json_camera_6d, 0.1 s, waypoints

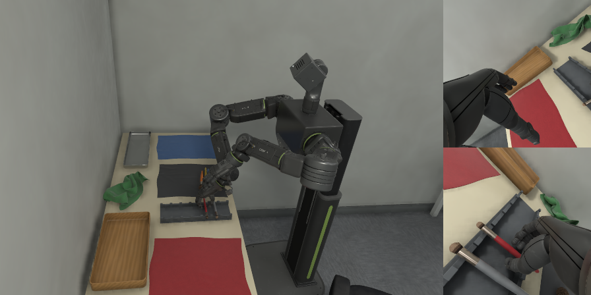R -74 269 1537, -8 85 53, -99 2 -17, 25, tips 13 21 104, 18 58 105, 3 58 105, -11 58 102, -23 60 91. L -16 139 1264, -7 85 52, 97 -6 22, 81, tips 13 10 103, 18 -89 104, 3 -90 105, -11 -90 102, -24 -88 86. Base. Camera 1069, 7 -85 -52
{"right": {"position": [-0.074, 0.269, 1.537], "rotation": [0.149, 0.531, -0.834, -0.986, 0.015, -0.166], "gripper": 0.025, "thumb": [0.013, 0.021, 0.104], "index": [0.018, 0.058, 0.105], "middle": [0.003, 0.058, 0.105], "ring": [-0.011, 0.058, 0.102], "little": [-0.023, 0.060, 0.091]}, "left": {"position": [-0.016, 0.139, 1.264], "rotation": [-0.219, -0.526, 0.822, 0.973, -0.056, 0.223], "gripper": 0.081, "thumb": [0.013, 0.010, 0.103], "index": [0.018, -0.089, 0.104], "middle": [0.003, -0.090, 0.105], "ring": [-0.011, -0.090, 0.102], "little": [-0.024, -0.088, 0.086]}, "base": [0.000, 0.000, 0.000]}

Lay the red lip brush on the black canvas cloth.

{"right": {"position": [-0.075, 0.269, 1.537], "rotation": [0.153, 0.525, -0.837, -0.985, 0.014, -0.172], "gripper": 0.012, "thumb": [0.013, 0.027, 0.104], "index": [0.018, 0.052, 0.105], "middle": [0.003, 0.050, 0.105], "ring": [-0.011, 0.050, 0.102], "little": [-0.023, 0.052, 0.092]}, "left": {"position": [-0.016, 0.139, 1.263], "rotation": [-0.219, -0.526, 0.822, 0.973, -0.055, 0.224], "gripper": 0.081, "thumb": [0.013, 0.010, 0.103], "index": [0.018, -0.089, 0.104], "middle": [0.003, -0.090, 0.105], "ring": [-0.011, -0.090, 0.102], "little": [-0.024, -0.088, 0.086]}, "base": [0.000, 0.000, 0.000]}
